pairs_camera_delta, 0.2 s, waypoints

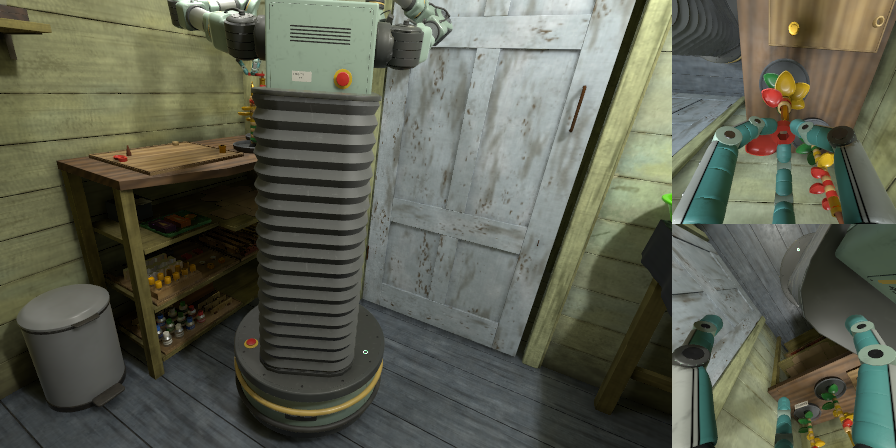R 110 -530 1135, -6 92 39, -100 -7 1, 142, tips 0 -82 147, 71 41 147, -71 41 147. L -346 -621 1409, -6 92 38, -100 -3 -8, 20, tips 0 16 146, 15 -9 147, -17 -10 146. Base. Camera 1117, 6 -92 -39

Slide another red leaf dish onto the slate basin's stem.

R: position x=+0 y=+0 z=+0 index index_x=+0 index_y=+0 index_z=+0 | L: position x=-1 y=+25 z=+10 grip=-15 thumb thumb_x=+0 thumb_y=-7 thumb_z=-3 index index_x=-12 index_y=+7 index_z=-6 middle middle_x=+11 middle_y=+6 middle_z=-5 | base forward=+0 left=+0 turn_left=+0.0
